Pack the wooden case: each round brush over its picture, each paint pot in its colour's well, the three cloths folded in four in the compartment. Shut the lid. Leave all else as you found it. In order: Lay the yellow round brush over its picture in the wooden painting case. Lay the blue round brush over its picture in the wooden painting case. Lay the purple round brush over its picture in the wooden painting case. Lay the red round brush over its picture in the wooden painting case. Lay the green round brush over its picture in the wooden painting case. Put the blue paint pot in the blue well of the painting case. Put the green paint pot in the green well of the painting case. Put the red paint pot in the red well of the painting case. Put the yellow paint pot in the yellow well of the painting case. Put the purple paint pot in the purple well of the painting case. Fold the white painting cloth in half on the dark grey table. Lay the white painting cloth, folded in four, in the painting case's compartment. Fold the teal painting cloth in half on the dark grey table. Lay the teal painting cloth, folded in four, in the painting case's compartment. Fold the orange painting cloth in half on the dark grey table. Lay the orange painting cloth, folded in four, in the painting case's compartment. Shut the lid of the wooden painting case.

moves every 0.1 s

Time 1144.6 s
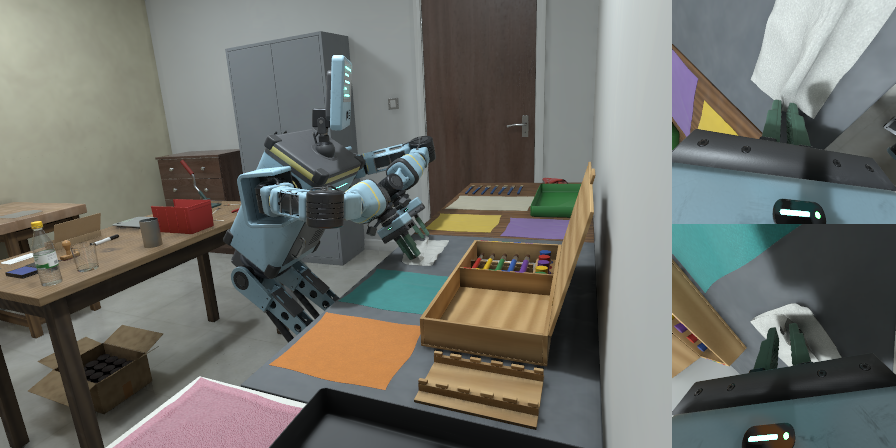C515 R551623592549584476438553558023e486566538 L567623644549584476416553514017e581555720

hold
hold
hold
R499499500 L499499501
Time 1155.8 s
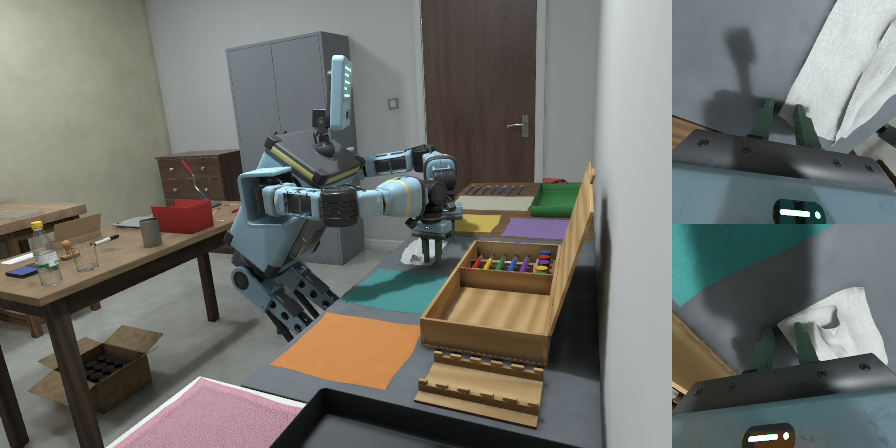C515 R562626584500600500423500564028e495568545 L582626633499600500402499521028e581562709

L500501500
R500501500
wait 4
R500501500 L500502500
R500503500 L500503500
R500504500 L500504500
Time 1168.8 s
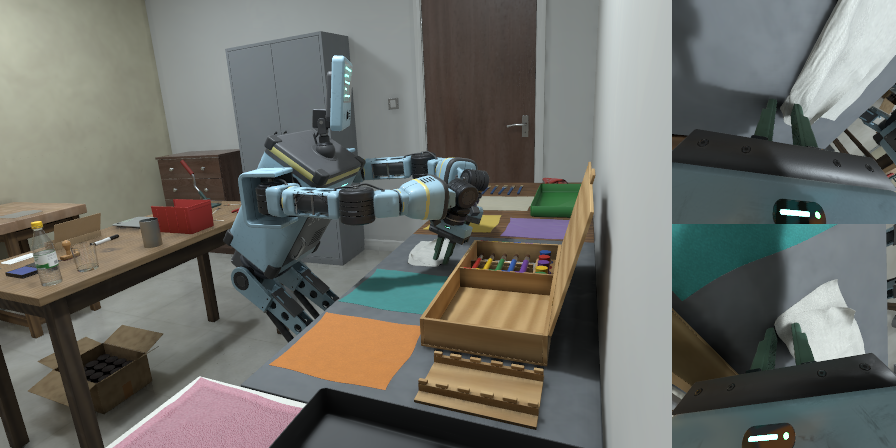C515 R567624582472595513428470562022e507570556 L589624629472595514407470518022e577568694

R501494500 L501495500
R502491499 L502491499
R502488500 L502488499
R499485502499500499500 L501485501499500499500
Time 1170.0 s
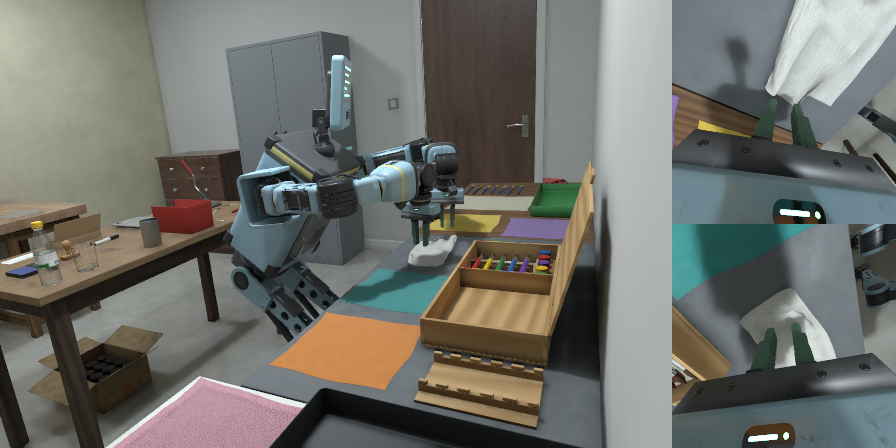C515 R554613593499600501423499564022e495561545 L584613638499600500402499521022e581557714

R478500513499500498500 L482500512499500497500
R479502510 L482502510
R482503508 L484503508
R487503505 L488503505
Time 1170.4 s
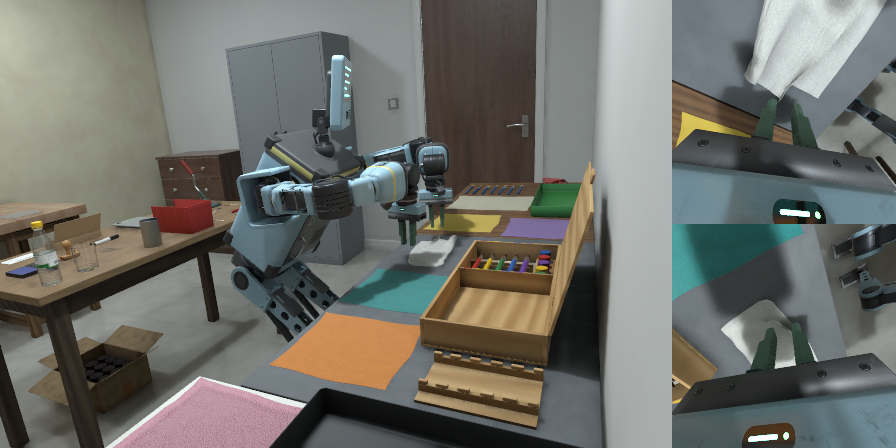C515 R545614597500600500423500564022e491561542 L576614642501600500402501521022e581556719

R493502503 L493502503
R497500501500500500500 L497501501
hold
R500500500
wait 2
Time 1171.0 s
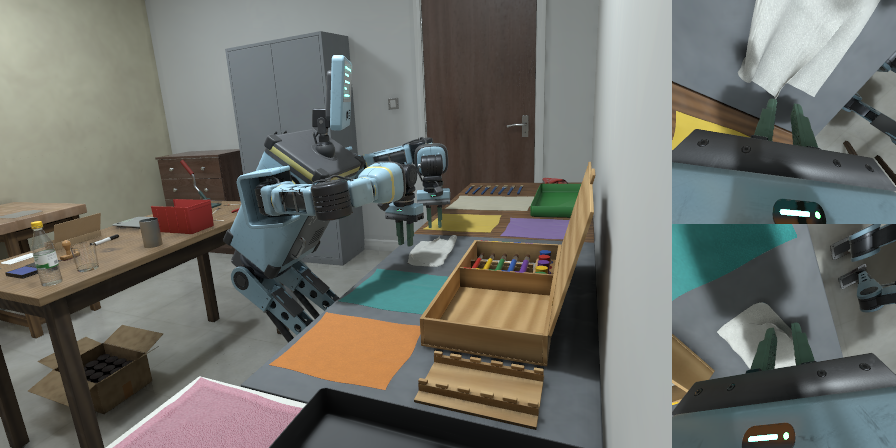C515 R544614598500600500424500564022e491562542 L575615643500600500402500521022e581556720

R503501501 L501502500
R505502501 L502504499
R507504501 L504506498
R509506501e505499504 L505507498
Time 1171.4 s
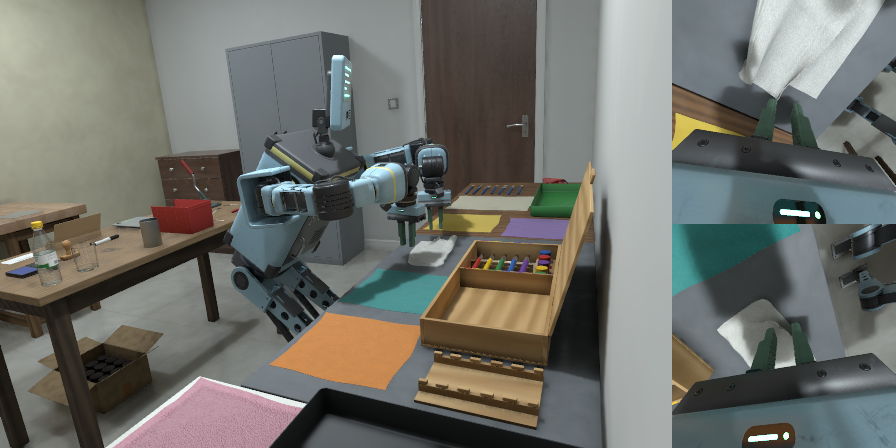C515 R546615598500600500423500564022e492562543 L576616642500600500402500521022e581557719

R509506501 L504509498499500500500
R509506501 L504509499
R507508501 L503509499
R504510501 L501510499
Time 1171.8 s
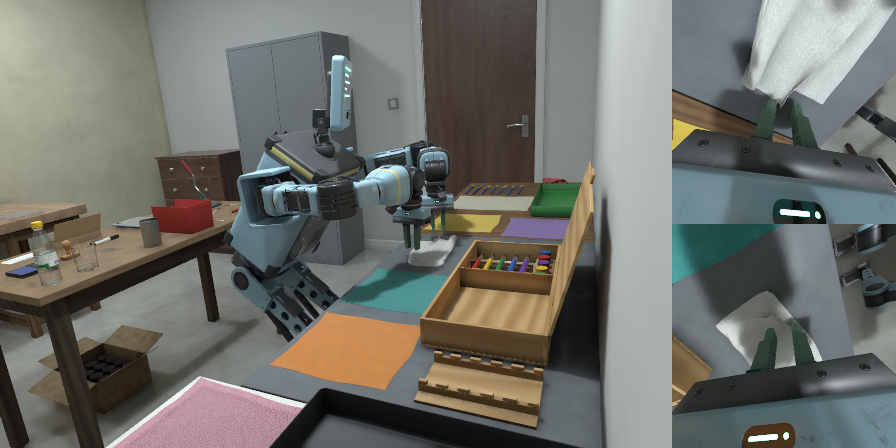C515 R550618598500600500423500564022e495563544 L578620641500600499402500521022e582560719

R501511500 L500510500e500500499
R500512500 L500510500e500500500
R500510500 L500508499500500500500e500503498
R500508500 L500508500
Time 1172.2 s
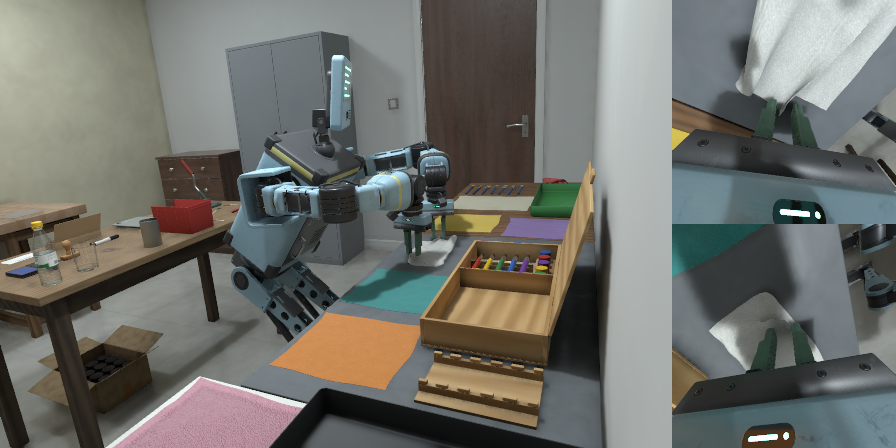C515 R550623598500600500424500564022e495565545 L578625641500600500402500521022e582561718

R500506500 L500505500
R500505500 L500504501
L500501500
R500500500
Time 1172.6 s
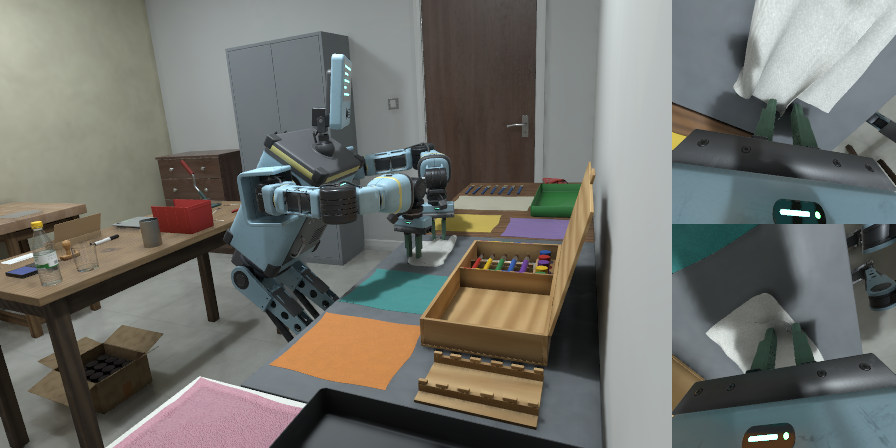C515 R550625598500600500423500564022e495566545 L578626641500600500402500521022e582561718

hold
hold
R500500500500500500495 L500500500500500500495
hold
R500500500500500500495 L500500500500500500495
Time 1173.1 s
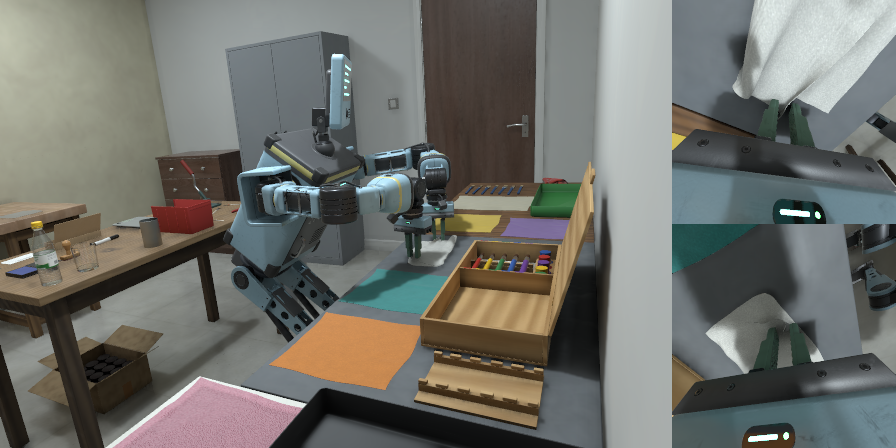C515 R550624598500600500423500564017e495566545 L578626641500600500402500521017e582561718

hold
R500500500500500500496 L500500500500500500497
hold
R500500500500500500497 L500500500500500500497
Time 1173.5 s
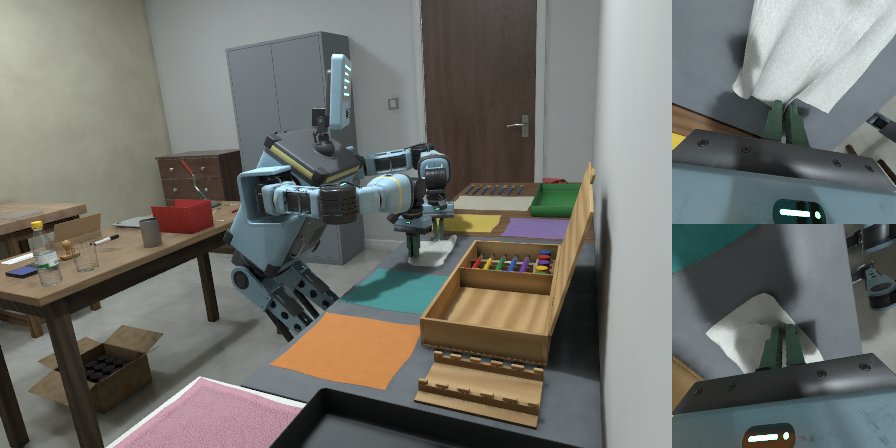C515 R550624598500600500423500564007e495566545 L578626641500600500402500521007e582561718

hold
hold
hold
R500500500500500500497 L500500500500500500497
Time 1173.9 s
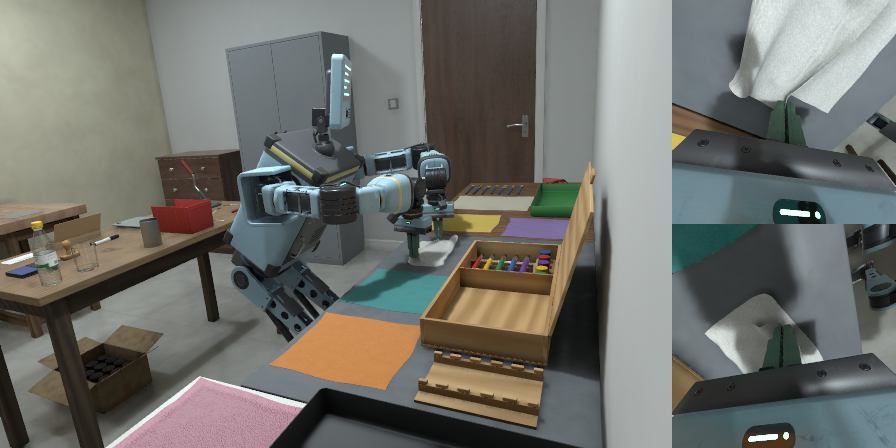C515 R550624598500600500423500564001e495566545 L578626641500600500402500521002e582561718

hold
hold
R500499499500500499505 L501498499500500500505
R501497498 L501496498500500499500
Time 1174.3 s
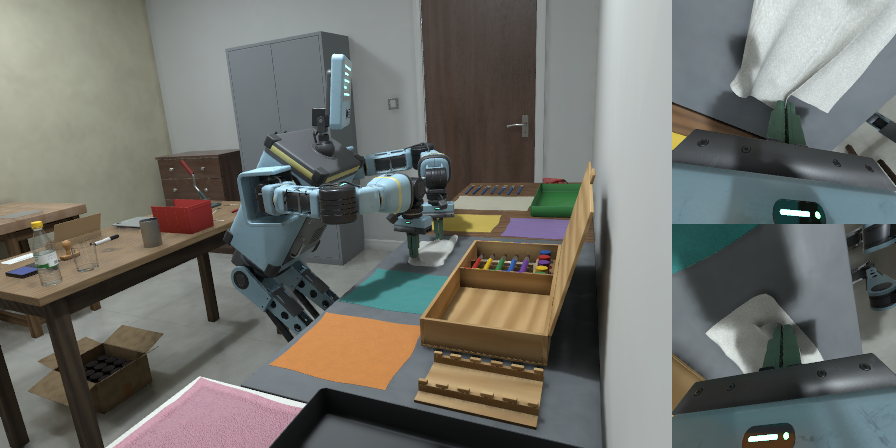C515 R550624598501600500424500564002e495566544 L578626641500600499402500521002e582561718

R503494497499500499500 L501493497
R504491496499500498500 L502491497499500498500
R505489495499500497500 L502488496499500497500
R505488493499500497500 L502487495499500497500
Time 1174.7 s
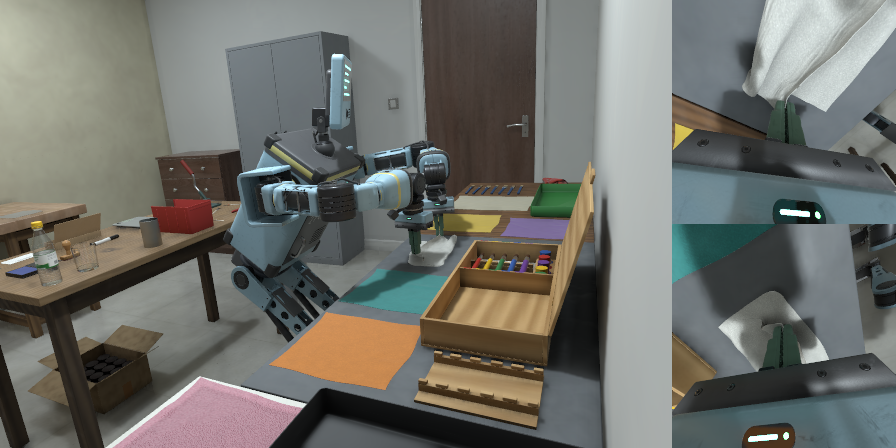C515 R552620596504600499424504564002e494564544 L578621639504600498402504521002e581559717

R505487493499500497500 L503486495499500497500
R505487493499500497500 L503486495499500497500
R505488493498500497500 L501485495498500497500
R505488492498500497500 L501485495498500496500
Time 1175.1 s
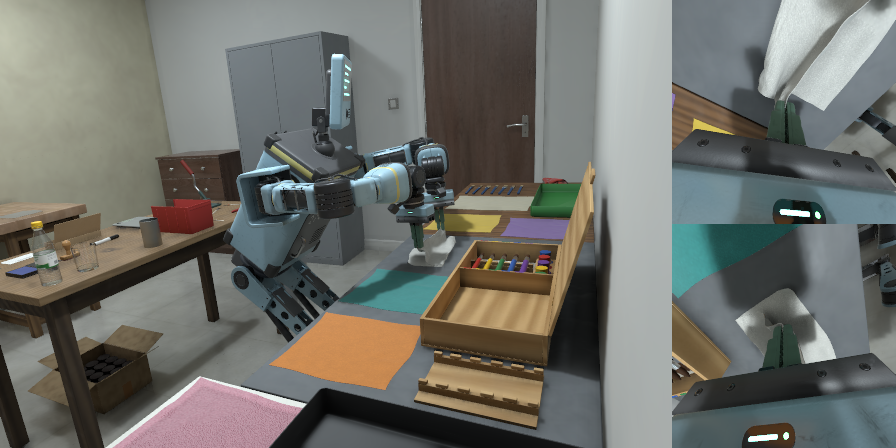C515 R554615593508600496424509564002e492561543 L579615637508600496403509521002e581556717

R505488491498500497500 L500486495498500495500
R505488491498500496500 L498487494498500495500
R505489491498500495500 L496487495497500494500
R504489490498500494500 L495488496497500493500
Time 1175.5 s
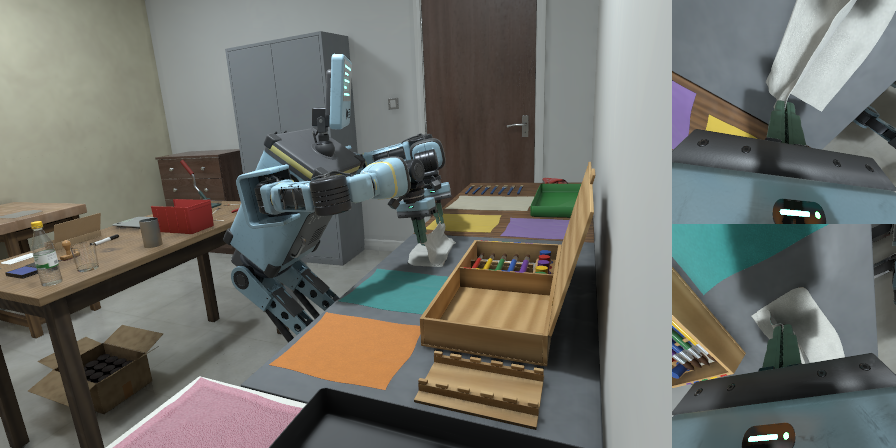C515 R556609589515599493425516564002e490559542 L578609635517598492404518520002e580552716

R502491489497500494500 L493492498497500493500
R501494490497500493500 L491497499497500492500
R498499493497500492500 L490503501496500492500e499494504
R496503496496500492500 L490507503496500493500
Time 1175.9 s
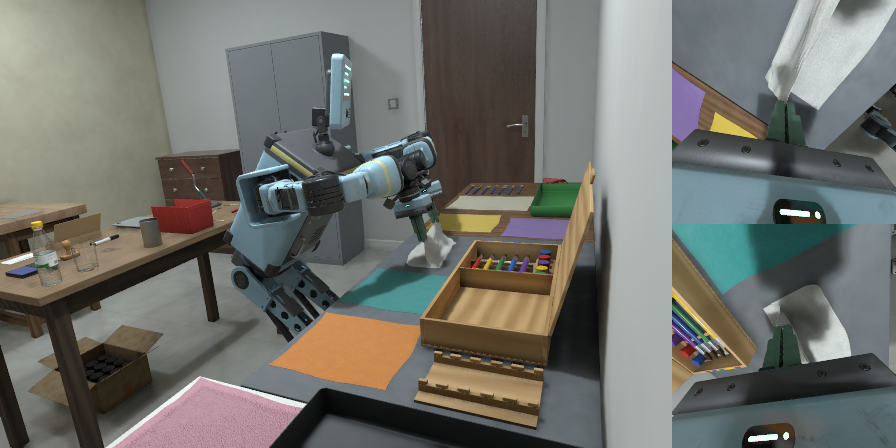C515 R556607585525596488427527563002e486558539 L574609635528595486407530519002e580550717

R494507500496500493500 L491508504497500494500
R493509501497500493500 L491509504498500494500
R492510501497500493500 L491509504498500494500
R492511501497500493500 L491509504497500494500
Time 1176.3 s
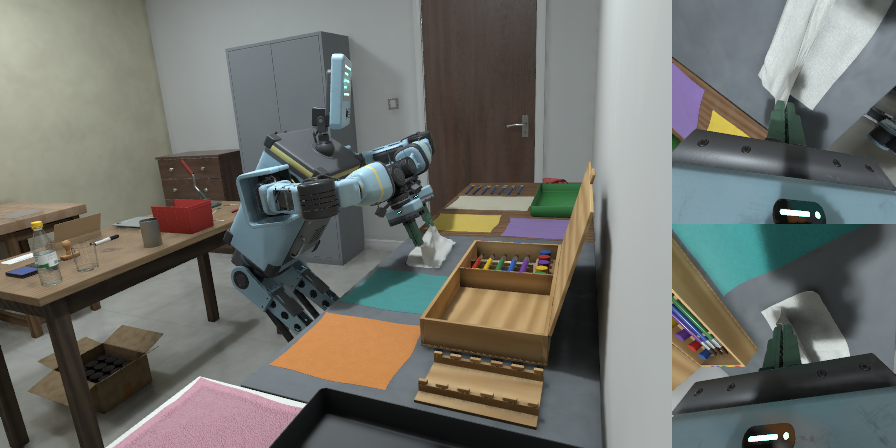C515 R553611586536592483431538561002e483560537 L570612637537591482410540517002e580550717

R492511502497500493500e495503497 L492510504498500494500
R492511502497500494500 L493511504498500495500
R493511501497500495500 L492511504498500496500
R494513502498500496500 L493512504499500496500
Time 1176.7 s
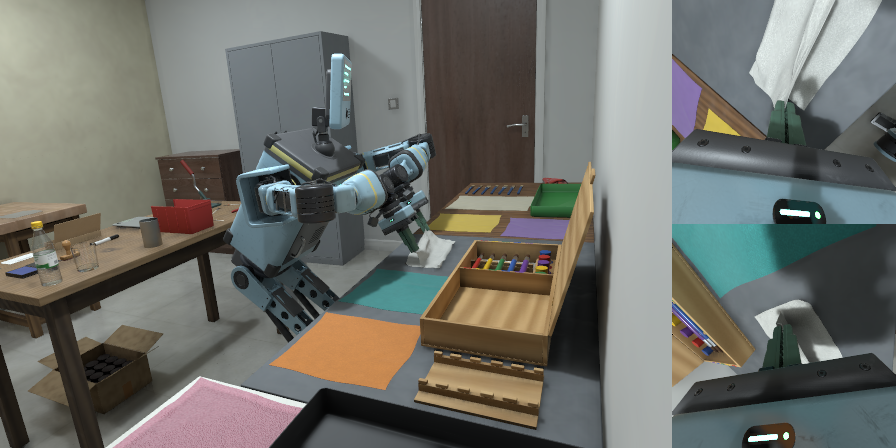C515 R550616587543588480434546559002e481562536 L567617638542588478413546516002e580552716

R494513502498501497500 L493512504499499496500
R495513501498501497500 L494512503499499497500
R495512501498500497500 L494511503499500497500
R496510501498500497500 L495510503499500497500
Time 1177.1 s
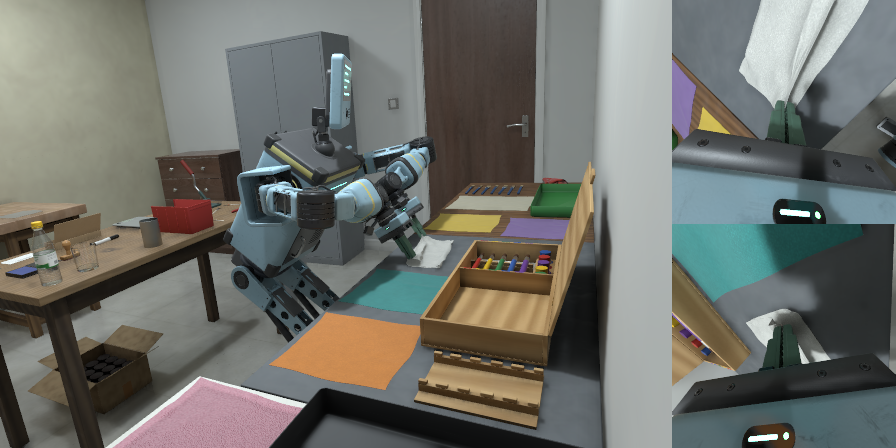C515 R547622588548585477437551558002e480565535 L564622640548585476415551515002e581555714

R497507500 L497507503
R498505500499500499500 L499505502500500499500
hold
hold
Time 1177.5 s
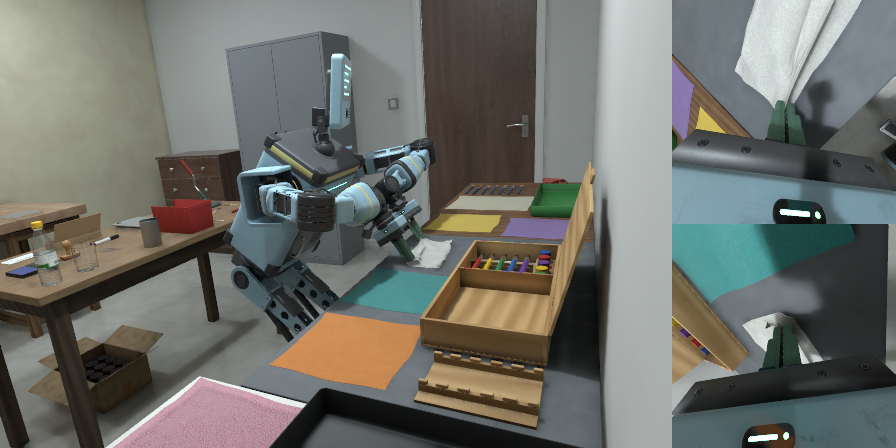C515 R547623588550584477437553557002e480567535 L563624640549584476416553514002e581557714

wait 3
R499500499 L500500501
R497500500
R496500502
R495500502 L500500501
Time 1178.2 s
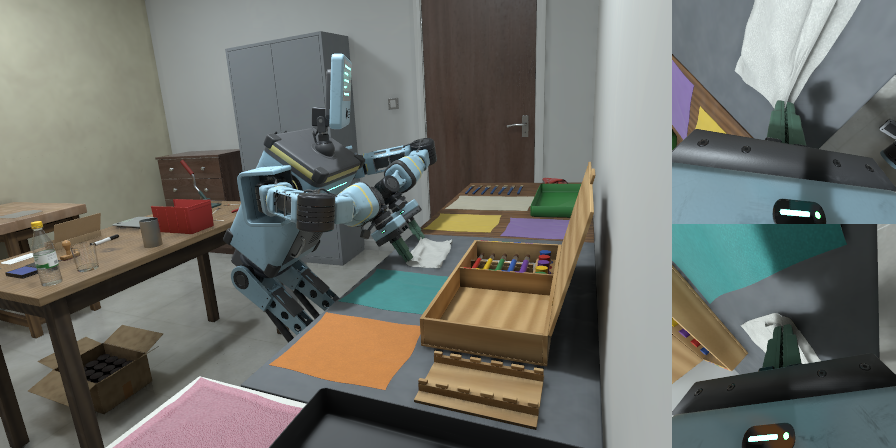C515 R545623589550584477437553557002e480567535 L563624640549584476416553514002e581557713

R494500503 L499500501
R494500503 Le499495498
R495500502
R497500501
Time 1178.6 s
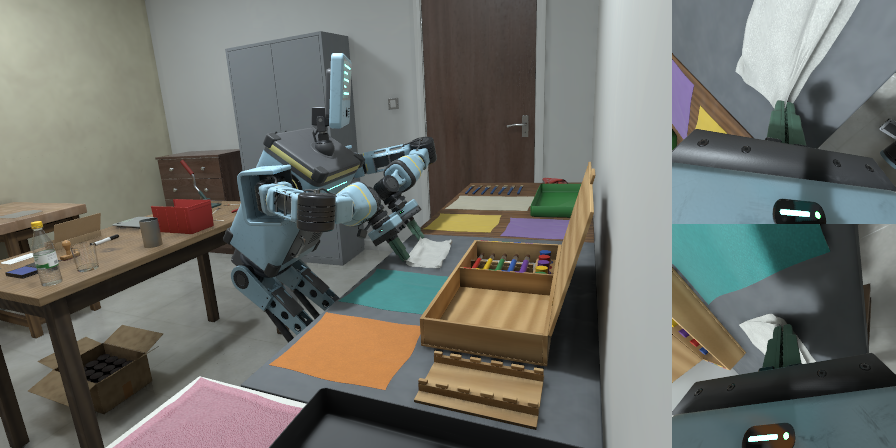C515 R543623590549584477437553557002e481567535 L563624640549584476416553514002e581556713

hold
R500500500
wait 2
R500500500500500500520 L500500500500500500520
hold
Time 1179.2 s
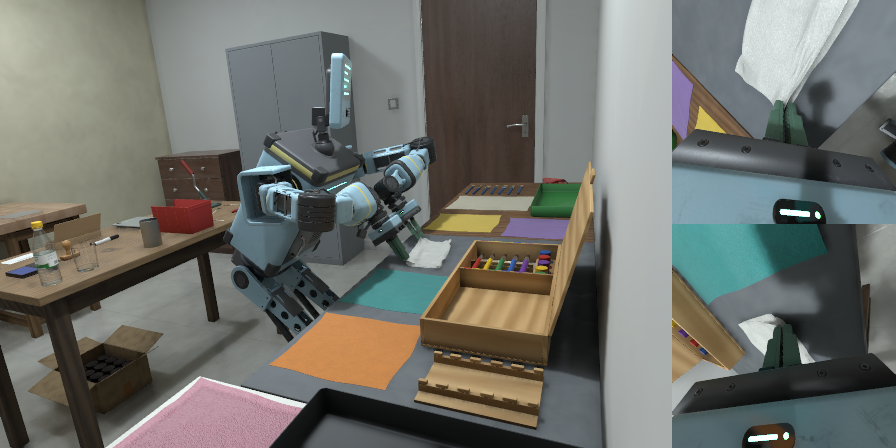C515 R543623591549584477437553557002e481567535 L563624640549584476416553514005e581556713

hold
hold
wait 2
R499499500 L500499500
R498498501 L499499501
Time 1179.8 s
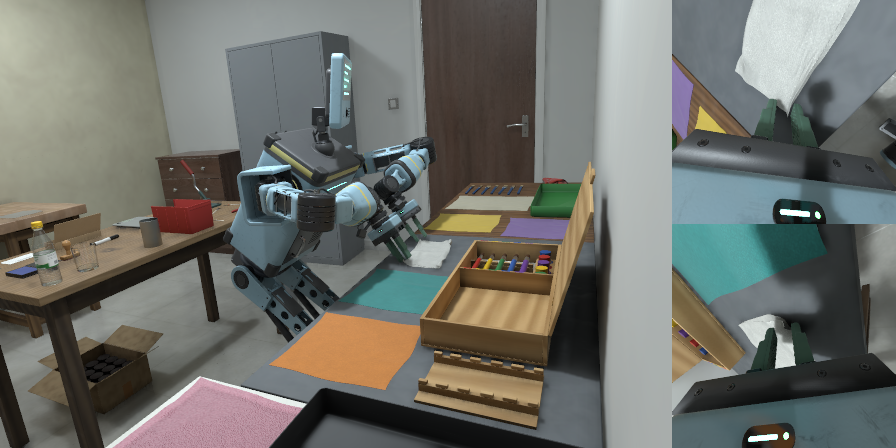C515 R543623590549584476437553557022e480567535 L563624640549584476416553514022e581556713

R496494502 L498497502
R493491504 L497496502
R492487505500499501500 L496494502
R494485506499498502500e503486502 L494492503
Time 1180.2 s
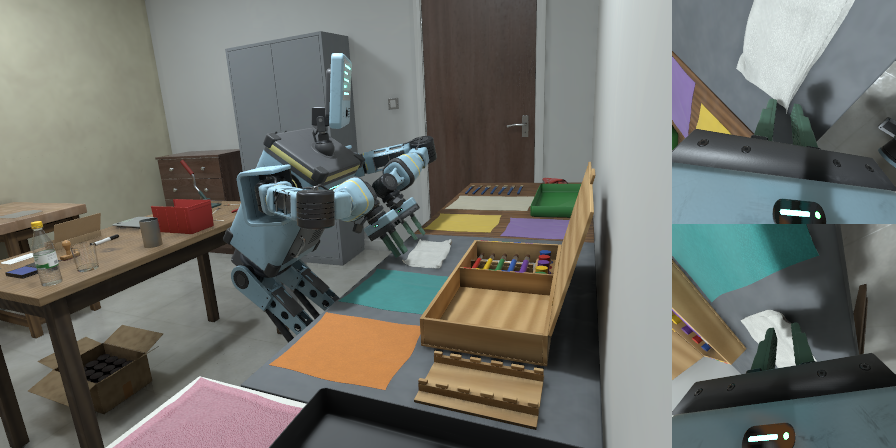C515 R540619592549584477437553557022e480565535 L562622641549584476416553514022e580555713

R497486506499495505500 L494491505
R501490505499490508500 L494490506
R505493504499488510500 L496490507
R507494504498487510500 L499490507501500502500
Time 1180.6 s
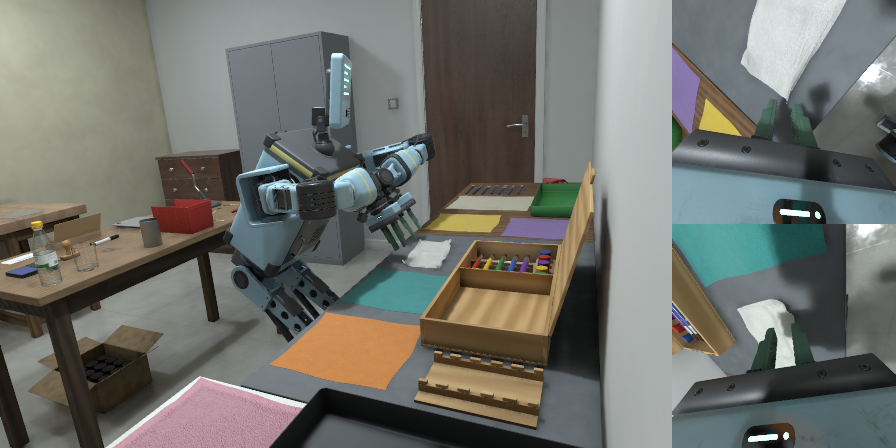C515 R540615594542589481425546547022e481560536 L559618644549584476416553514022e580552715

R509493505498487510500 L503491508502499504500
R510494505498487511500 L505492509502499505500
R510495505498487511500 L506493509502500505500
R511496506498487510500 L507493509503500505500
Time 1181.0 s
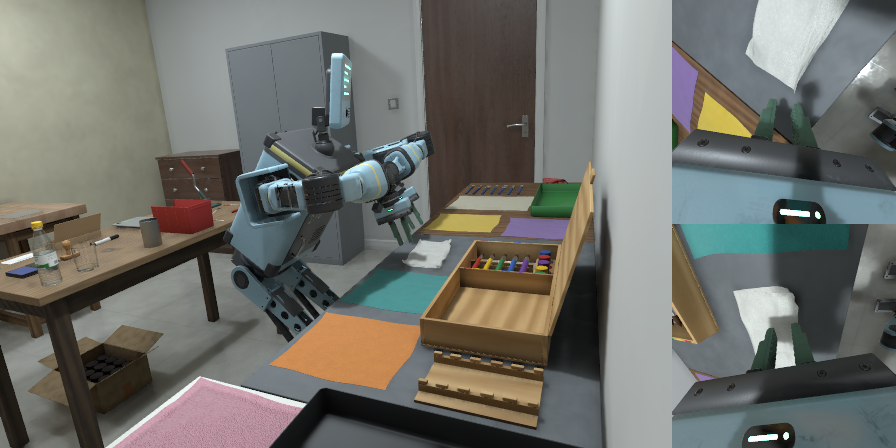C515 R545612597529595487409532527022e486557539 L562614648542588479412546516022e580550722

R510497506498487509500 L507493509503500505500
R509499505499486507500 L507493509502500504500
R508500504499485505500 L508493509502500504500
R507500504499484504500 L508493509502500505500
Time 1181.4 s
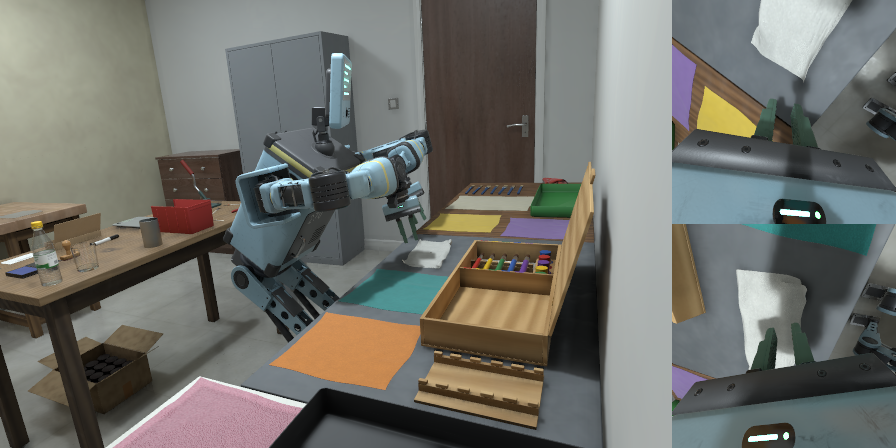C515 R549611599522597491403523506022e490556542 L565610652536592483410539517022e580549729

R506500504499484504500 L507493509502500505500
R506501504499484503500e504498503 L507493508502500505500
R507501504499484503500 L508493508503500505500e497496512
R507500505499484503500 L508493509503500505500e496494510
